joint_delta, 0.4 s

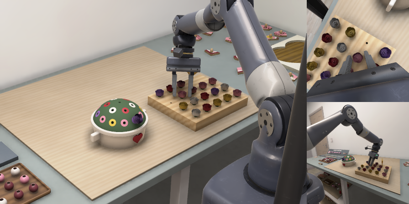R joints 22 66 50 8 85 -162, 560 -173 61, -28 27 -92, 68 74 0, 40. Torso joints 530. Base. Camera -461 935 881, 63 -60 -50, -68 -74 3

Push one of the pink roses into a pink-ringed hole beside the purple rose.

R500501500500500500476 B500500500
